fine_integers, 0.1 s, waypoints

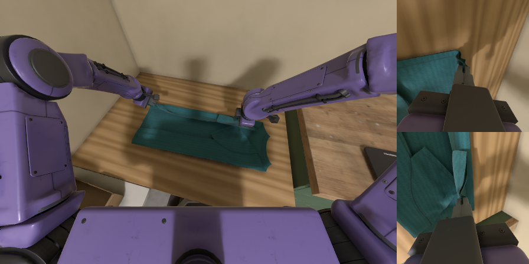R 489 -199 125, 42 -11 -90, 89 -16 43, 4. L 653 260 66, 46 -12 -88, 80 -39 47, 4. Base. Head 0 58. Camera 118 0 608, 53 0 -85, 0 -100 0
48923,-19930,12538,21175,17614,3684,359,65295,26016,6584,23080,14810,4689,429,0,0,0,13,10108

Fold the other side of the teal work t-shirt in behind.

47291,-19573,11178,20643,17538,3926,622,64627,26221,5990,23081,13945,5348,611,20,0,0,46,10107
